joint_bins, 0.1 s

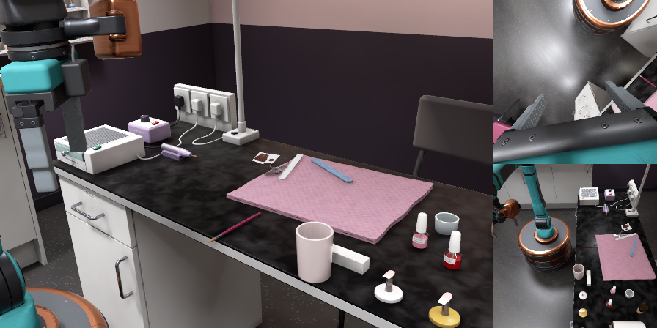R joints 47 -5 93 0 92 -46, 434 -394 327, 1 0 -100, 1 100 0, 110. Camera 635 -939 529, 2 93 -38, 100 -4 -5

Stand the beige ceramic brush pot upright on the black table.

121 127 133 131 119 137 255
